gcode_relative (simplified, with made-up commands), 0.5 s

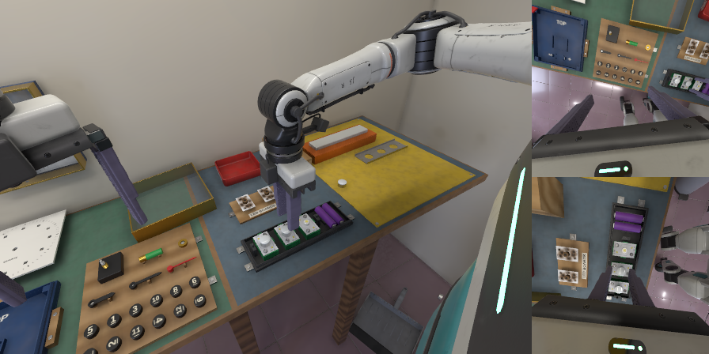R 412 -154 69, 0 0 -100, -93 38 0, 38. L 478 156 243, 0 0 -100, 0 -100 0, 128. Base. Camera 179 126 474, 56 -55 -62, -74 -66 -9

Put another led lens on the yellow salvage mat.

T1 G91 G1 X0.1 Y6.9 Z0.1
